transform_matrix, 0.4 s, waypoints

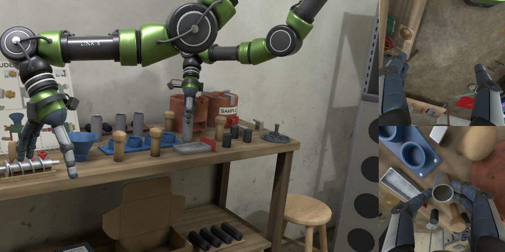R 558 -124 89, 0 -3 -100, 53 -84 3, 31, tips 0 -24 144, 12 24 146, -12 23 146. L 442 594 138, 0 0 -100, -100 0 0, 126, tips 0 75 145, 12 -74 147, -12 -74 147. Base. Camera -224 1122 457, 51 -82 -26, -84 -54 8
right matrix: 0.845 0.534 0.002 0.558 0.534 -0.845 -0.029 -0.124 -0.014 0.025 -1.000 0.089; gripper: 0.031; thumb: 0.000 -0.024 0.144; index: 0.012 0.024 0.146; middle: -0.012 0.023 0.146
left matrix: 0.000 -1.000 -0.002 0.442 -1.000 0.000 -0.002 0.594 0.002 0.002 -1.000 0.138; gripper: 0.126; thumb: 0.000 0.075 0.145; index: 0.012 -0.074 0.147; middle: -0.012 -0.074 0.147
base: 0.000 0.000 0.000

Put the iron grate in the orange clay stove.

right matrix: 0.845 0.535 0.016 0.558 0.535 -0.844 -0.022 -0.123 0.002 0.027 -1.000 0.084; gripper: 0.016; thumb: 0.000 -0.023 0.144; index: 0.012 0.023 0.146; middle: -0.012 0.022 0.146
left matrix: 0.000 -1.000 -0.001 0.442 -1.000 0.000 -0.001 0.594 0.001 0.001 -1.000 0.137
base: 0.000 -0.001 0.000
